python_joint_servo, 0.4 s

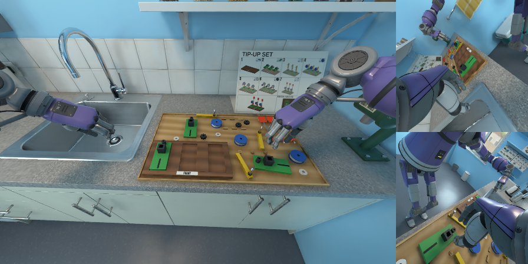R joints 121 63 -95 94 130 -84 -82, 441 -239 125, 0 1 -100, -35 94 1, 36, tips 15 21 124, 24 73 125, 6 72 125, -10 41 66. L joints 67 81 -37 102 116 -70 -82, 459 333 117, 34 -1 -94, -1 100 -1, 33, tips 15 -23 124, 24 -71 126, 7 -71 125, -10 -40 66. Torso joints 445. Base. Head 2 44. Camera 162 3 424, 72 3 -69, 4 -100 0
right.servo_j([2.110, 1.092, -1.664, 1.635, 2.266, -1.461, -1.424])
right.gripper.move(0.036)
right.move_thumb(0.015, 0.021, 0.124)
right.move_index(0.024, 0.073, 0.125)
right.move_middle(0.006, 0.072, 0.125)
right.move_ring(-0.010, 0.041, 0.066)
left.servo_j([1.177, 1.406, -0.638, 1.778, 2.029, -1.220, -1.429])
left.gripper.move(0.033)
left.move_thumb(0.015, -0.023, 0.124)
left.move_index(0.024, -0.071, 0.126)
left.move_middle(0.007, -0.071, 0.125)
left.move_ring(-0.010, -0.040, 0.066)
torso.move(0.445)
base.move(0.000, 0.000, 0.000)
head.move(0.036, 0.766)

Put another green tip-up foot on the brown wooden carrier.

right.servo_j([2.077, 0.953, -1.696, 1.528, 2.252, -1.662, -1.794])
right.gripper.move(0.037)
right.move_index(0.024, 0.072, 0.125)
right.move_ring(-0.010, 0.041, 0.065)
left.servo_j([1.179, 1.405, -0.638, 1.780, 2.027, -1.221, -1.425])
left.move_index(0.024, -0.070, 0.126)
left.move_ring(-0.010, -0.041, 0.065)
